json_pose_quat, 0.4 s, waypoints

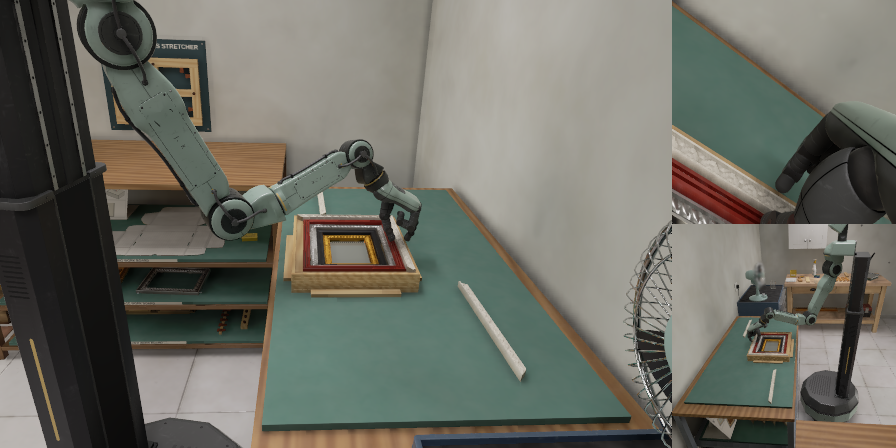R 612 337 85, 4 1 -100, 99 15 4, 12, tips 20 35 148, 21 77 150, 8 54 76, -13 52 67. Base. Camera 570 -830 614, -10 91 -40, 99 13 4
{"arm": {"position": [0.612, 0.337, 0.085], "rotation": [0.010, 0.652, 0.758, 0.017], "gripper": 0.012, "thumb": [0.020, 0.035, 0.148], "index": [0.021, 0.077, 0.150], "middle": [0.008, 0.054, 0.076], "ring": [-0.013, 0.052, 0.067]}, "base": [0.000, 0.000, 0.000]}

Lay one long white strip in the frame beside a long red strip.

{"arm": {"position": [0.612, 0.337, 0.088], "gripper": 0.015, "thumb": [0.020, 0.032, 0.149], "index": [0.020, 0.078, 0.150], "middle": [0.008, 0.054, 0.077], "ring": [-0.013, 0.051, 0.069]}}
